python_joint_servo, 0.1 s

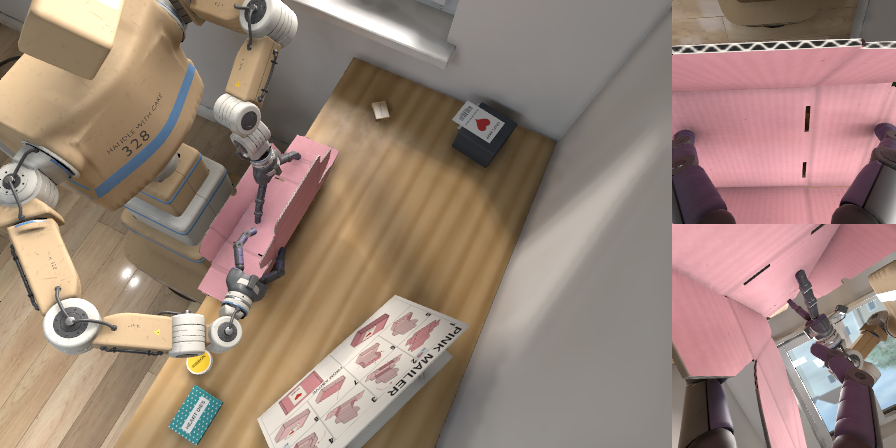R joints 87 42 -104 74 -11 62 4, 459 -117 94, -14 96 -24, -87 0 49, 64, tips 0 -42 146, 0 39 147. L joints 114 -4 -114 99 -64 6 101, 391 48 -2, 20 -1 -98, 2 100 0, 126, tips 0 101 126, 0 -103 128. Torso joints 417. Base. Camera 755 -367 1152, -15 32 -93, 89 45 1
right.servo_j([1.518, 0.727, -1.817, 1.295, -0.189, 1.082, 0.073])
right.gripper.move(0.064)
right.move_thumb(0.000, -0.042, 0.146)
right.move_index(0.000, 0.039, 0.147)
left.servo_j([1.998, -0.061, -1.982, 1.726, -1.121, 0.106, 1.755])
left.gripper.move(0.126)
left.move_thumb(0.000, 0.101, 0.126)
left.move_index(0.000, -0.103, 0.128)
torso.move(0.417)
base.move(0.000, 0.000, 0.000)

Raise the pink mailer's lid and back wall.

right.servo_j([1.595, 0.709, -1.941, 1.327, -0.198, 1.084, -0.073])
right.gripper.move(0.047)
right.move_thumb(0.000, -0.033, 0.146)
right.move_index(0.000, 0.040, 0.147)
left.servo_j([1.980, -0.069, -1.995, 1.709, -1.116, 0.097, 1.760])
left.move_thumb(0.000, 0.101, 0.127)
left.move_index(0.000, -0.097, 0.132)
